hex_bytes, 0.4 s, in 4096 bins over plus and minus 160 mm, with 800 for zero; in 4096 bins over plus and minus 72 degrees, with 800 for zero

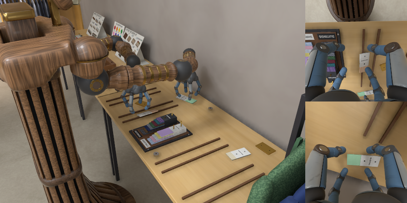R 206 861 1611, -1 100 -1, -11 1 99, 92, tips 0 -56 179, 56 0 179, 0 56 179, -55 0 179. L -131 813 1391, 0 100 0, -95 0 31, 100, tips 0 60 179, 60 0 179, 0 -60 179, -59 0 178. Base. Camera 928, -2 49 87, 100 4 0

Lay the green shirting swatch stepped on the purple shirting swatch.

8AAB0086680680087A8758008008008008008008008008008008008007FD8048008008008007C4800800800800800800800800800800800800800800800
